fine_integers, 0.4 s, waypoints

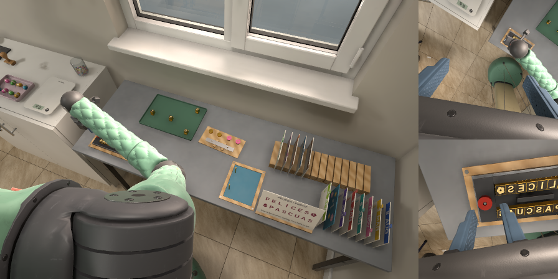R 642 266 832, 1 0 -100, -21 -98 0, 35. L 678 425 1416, 0 0 -100, 0 -100 0, 110. Base. Camera 46 -337 1783, 51 7 -85, 7 -100 -4
64234,26608,83235,-31216,3259,-158,3487,67754,42550,141599,31403,4,-26,11000,0,0,0

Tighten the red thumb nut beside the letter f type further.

63625,24473,83638,-31031,-4801,-9,3487,67788,42558,141550,31411,4,-18,11000,6,2,0
